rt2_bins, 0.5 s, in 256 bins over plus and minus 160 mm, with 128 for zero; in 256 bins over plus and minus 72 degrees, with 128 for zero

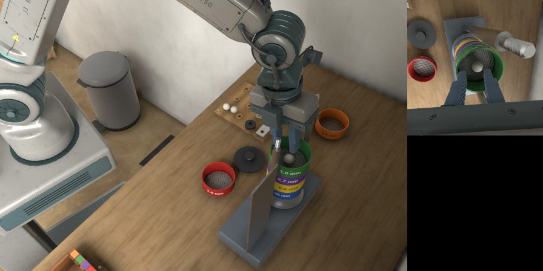R 421 -427 228, 4 -19 -98, 22 -96 20, 25. Base. Camera 58 -698 822, 33 51 -79, 80 -60 -5

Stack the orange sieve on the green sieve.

0 153 175 120 131 129 128 196 128 128 128
